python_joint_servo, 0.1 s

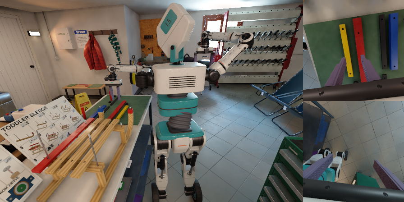R joints -2 131 33 111 -41 97 -143, 320 -300 366, 0 0 -100, 0 -100 0, 128. L joints 90 -13 80 124 -97 -98 54, 262 475 156, -2 0 -100, 25 97 -1, 46. Torso joints 389. Base. Camera -864 254 602, 91 -7 -40, -9 -99 -4
right.servo_j([-0.041, 2.287, 0.573, 1.930, -0.721, 1.691, -2.495])
right.gripper.move(0.128)
left.servo_j([1.576, -0.221, 1.391, 2.158, -1.696, -1.715, 0.936])
left.gripper.move(0.046)
torso.move(0.389)
base.move(0.000, 0.000, 0.000)

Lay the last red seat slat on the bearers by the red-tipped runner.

left.servo_j([1.520, -0.258, 1.457, 2.037, -1.571, -1.681, 1.107])
